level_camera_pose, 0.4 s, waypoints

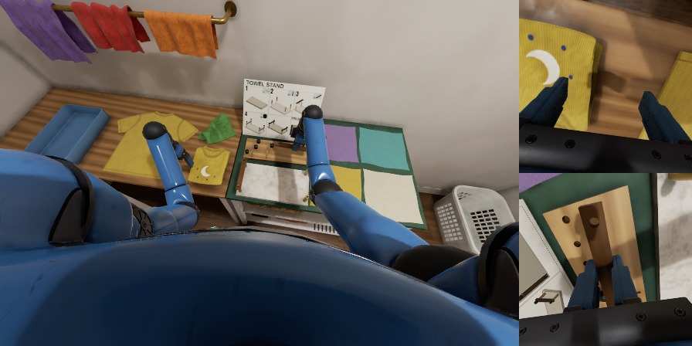R 182 729 504, -10 99 3, -23 0 -97, 21. L -374 718 403, 0 100 0, -99 0 14, 94. Base. Head 8 64. Camera 824, 0 90 44, 100 0 0
R546682376490599503477500403021 L406680351500600500401500514094 B500500500 E500500

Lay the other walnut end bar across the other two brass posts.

R546675367491599505453500412000
